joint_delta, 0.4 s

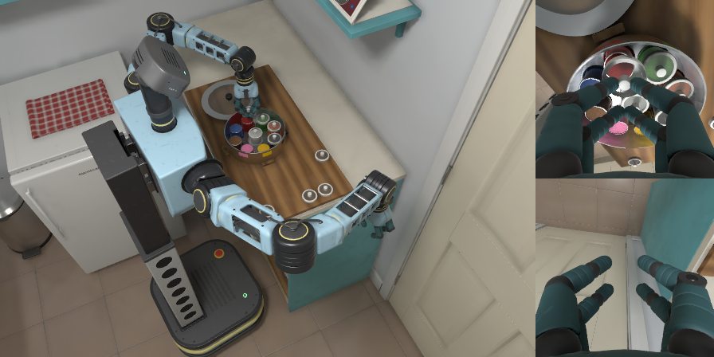R joints -24 110 13 101 -76 69 106, 455 -441 150, 11 0 -99, 0 100 0, 26, tips 19 -21 131, 19 21 131, -19 21 131, -19 -21 131. L joints 94 59 -99 121 -87 81 33, 396 185 120, -4 -9 -100, 88 -48 1, 10, tips 18 12 131, 19 -13 131, -19 -7 130, -19 7 130. Torso joints 753. Base. Camera -129 -873 1337, 28 51 -81, 85 -53 -4

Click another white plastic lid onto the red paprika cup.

R501500499501499500501499t500500499i500500499m500500499r500500499 L488503495526489488533490t500497499i500504498m500501500r500499500 B500500500
